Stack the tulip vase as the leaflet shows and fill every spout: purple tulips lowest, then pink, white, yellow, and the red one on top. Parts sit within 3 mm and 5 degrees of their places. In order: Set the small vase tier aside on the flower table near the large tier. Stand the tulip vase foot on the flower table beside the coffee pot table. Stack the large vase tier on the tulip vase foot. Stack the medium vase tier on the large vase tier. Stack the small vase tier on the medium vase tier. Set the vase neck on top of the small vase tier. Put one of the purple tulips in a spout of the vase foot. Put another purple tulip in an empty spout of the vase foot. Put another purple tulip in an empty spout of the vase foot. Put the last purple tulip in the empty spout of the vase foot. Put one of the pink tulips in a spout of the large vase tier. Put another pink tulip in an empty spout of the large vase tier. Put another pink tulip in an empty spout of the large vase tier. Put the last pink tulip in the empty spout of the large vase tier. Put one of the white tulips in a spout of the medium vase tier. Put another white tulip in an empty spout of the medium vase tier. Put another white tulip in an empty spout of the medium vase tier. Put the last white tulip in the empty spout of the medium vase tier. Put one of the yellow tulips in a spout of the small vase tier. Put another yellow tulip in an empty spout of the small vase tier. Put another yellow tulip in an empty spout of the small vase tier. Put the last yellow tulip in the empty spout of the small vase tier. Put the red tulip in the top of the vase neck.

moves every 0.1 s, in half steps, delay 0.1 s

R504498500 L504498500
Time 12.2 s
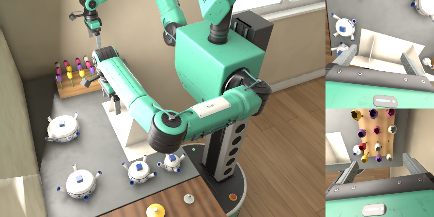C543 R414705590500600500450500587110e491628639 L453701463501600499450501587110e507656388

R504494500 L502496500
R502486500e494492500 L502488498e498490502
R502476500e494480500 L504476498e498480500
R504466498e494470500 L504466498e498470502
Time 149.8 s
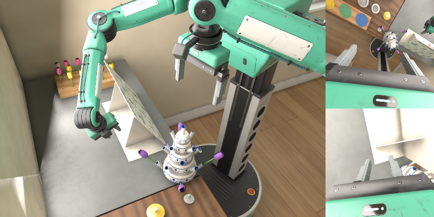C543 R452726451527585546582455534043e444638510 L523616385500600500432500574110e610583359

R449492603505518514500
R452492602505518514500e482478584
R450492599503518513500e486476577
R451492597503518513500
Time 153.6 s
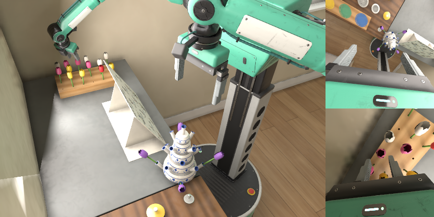C543 R384729586512591540593504462042e450626593 L522616385500600500432500574110e610583359

R516540520499500504497
R510538519
R507532516500500502497
R507526512
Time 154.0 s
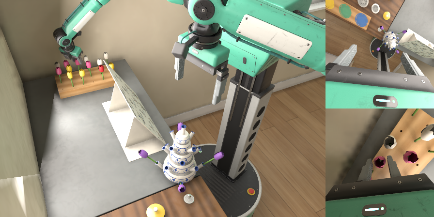C543 R386738590510592539593506462034e450629593 L522616385500600500432500574110e610583359

R508520510500500500497
R505510505
R504502501500500500497
hold
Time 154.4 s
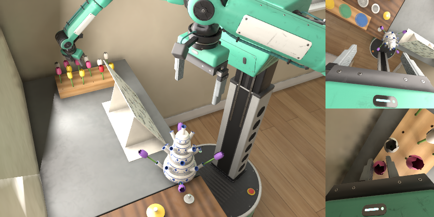C543 R387742592510592539593506463028e450631592 L522616385500600500432500574110e610583359

hold
R502496500500500500497
R502494500
R504480501
R506460499
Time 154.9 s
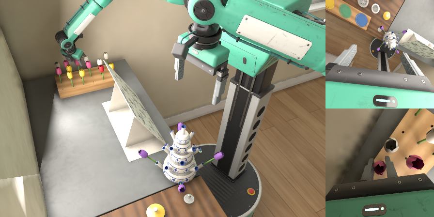C543 R387742592510592539593506463026e450631592 L522616385500600500432500574110e610583359

R507442497
R507428497
R513418489499496498497
R518412474499492496496
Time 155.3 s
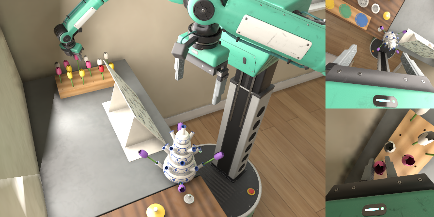C543 R387731592510592539593506463026e453626599 L522616385500600500432500574110e610583359

R523410454499486496509
R528412441497480493497
R535420430498476489500
R537430420499474487500
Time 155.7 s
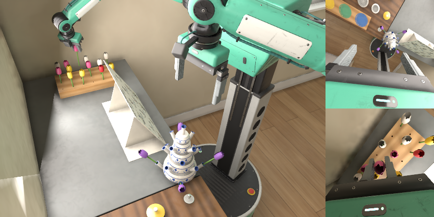C543 R391713583509592538596502472024e459621607 L522616385500600500432500574110e610583359

R539442413498472489496
R540452407496472489509e483488477 Le496500501
R541462403497472487500
R542470399497470487497
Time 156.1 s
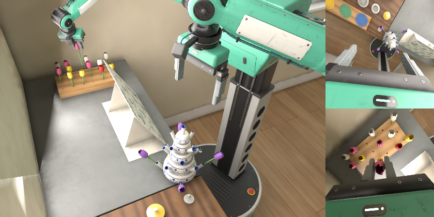C543 R399700565509592539599494492023e458620606 L522616385500600500432500574110e609583359

R544482399499470487509
R542488399497470487500
R541490396497470487500
R541494395497468487500e461490431 Le498502500
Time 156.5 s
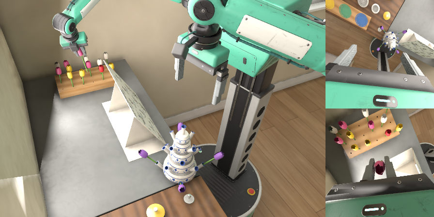C543 R408696544508591539598485514023e452618597 L522616385500600500432500574110e609583359

R542496397497468487500
R541498396496470489500
R541500396497470487500
R541500396497470487500e467500410
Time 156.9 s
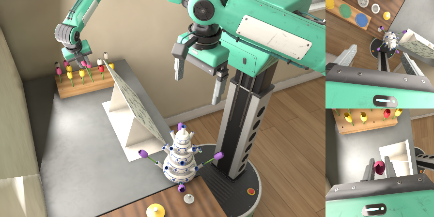C543 R416696521508591540590476537023e444617583 L522616385500600500432500574110e609583359

R541502396497468487500e470500407
R540504398496468489500e475504404
R541506396496470489500e480502401
R541504396496470489500
